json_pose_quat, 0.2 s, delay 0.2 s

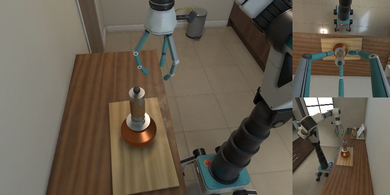R 461 -56 404, 0 1 -100, 50 87 1, 58, tips 0 -36 200, 30 17 199, -30 17 199. Base. Camera 564 400 822, -9 -64 -76, -99 14 0
{"arm": {"position": [0.461, -0.056, 0.404], "rotation": [0.003, -0.258, -0.966, -0.007], "gripper": 0.058, "thumb": [0.000, -0.036, 0.200], "index": [0.030, 0.017, 0.199], "middle": [-0.030, 0.017, 0.199]}, "base": [0.000, 0.000, 0.000]}

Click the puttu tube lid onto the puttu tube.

{"done": true}
